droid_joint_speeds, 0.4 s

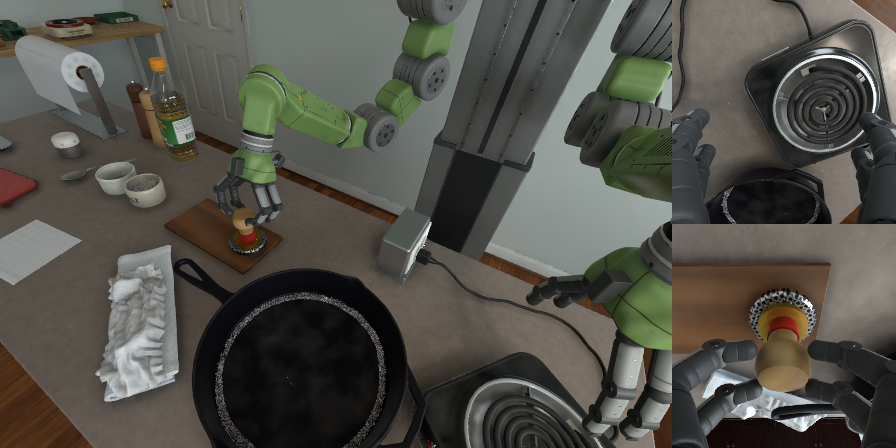R joints 23 -7 45 83 145 125 25, 537 -349 81, 37 1 -93, -2 100 0, 38, tips 20 -28 131, 18 27 132, -18 26 131, -18 -27 132. L joints 2 10 80 27 110 159 -45, 569 215 190, 0 0 -100, 89 46 0, 126, tips 18 74 147, 18 -74 147, -18 -74 147, -18 74 147. Torso joints 790. Base. Camera 871 50 523, -66 -36 -67, -52 85 6

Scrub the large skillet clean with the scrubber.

[0.04, -0.12, 0.37, 0.04, -0.31, 0.50, -0.32, 0.46, -0.003, -0.038, 0.041, 0.000, 0.034, 0.037, 0.000, 0.038, 0.039, 0.000, -0.036, 0.038, 0.00, 0.00, -0.01, 0.00, 0.00, 0.00, 0.00, 0.00, 0.000, 0.000, 0.000, 0.000, 0.000, 0.000, 0.000, 0.000, 0.000, 0.000, 0.000, 0.000, 0.000, 0.000, 0.000, 0.000]
